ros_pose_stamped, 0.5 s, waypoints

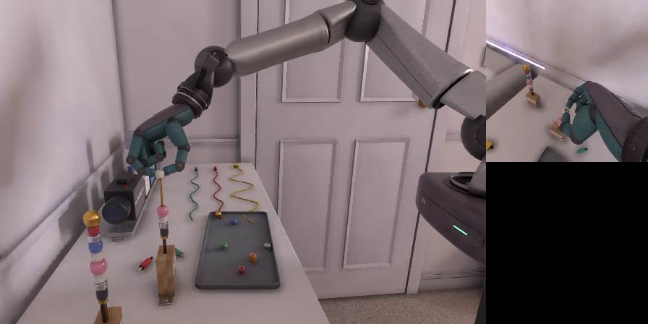R 651 45 216, -10 41 -91, 97 25 0, 3, tips 17 34 106, 18 58 108, 6 45 63, -10 43 56, -22 42 51. Base. Camera 507 572 401, 1 -96 -28, -100 -1 0
pose: {position: {x: 0.6510, y: 0.0454, z: 0.2163}, orientation: {x: -0.599, y: -0.771, z: -0.134, w: 0.170}}
gripper: {position: 0.0028}
thumb: {thumb_x: 0.0171, thumb_y: 0.0337, thumb_z: 0.1062}
index: {index_x: 0.0183, index_y: 0.0579, index_z: 0.1080}
middle: {middle_x: 0.0064, middle_y: 0.0451, middle_z: 0.0628}
ring: {ring_x: -0.0099, ring_y: 0.0430, ring_z: 0.0561}
little: {little_x: -0.0222, little_y: 0.0420, little_z: 0.0511}
base: {forward: 0.0000, left: 0.0000, turn_left: 0.000}

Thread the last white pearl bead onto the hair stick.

pose: {position: {x: 0.6510, y: 0.0454, z: 0.1863}, orientation: {x: -0.599, y: -0.770, z: -0.133, w: 0.173}}
gripper: {position: 0.0005}
thumb: {thumb_x: 0.0178, thumb_y: 0.0380, thumb_z: 0.1039}
index: {index_x: 0.0193, index_y: 0.0517, index_z: 0.1052}
middle: {middle_x: 0.0063, middle_y: 0.0454, middle_z: 0.0636}
ring: {ring_x: -0.0100, ring_y: 0.0427, ring_z: 0.0564}
little: {little_x: -0.0210, little_y: 0.0418, little_z: 0.0516}
base: {forward: -0.0001, left: 0.0001, turn_left: 0.000}
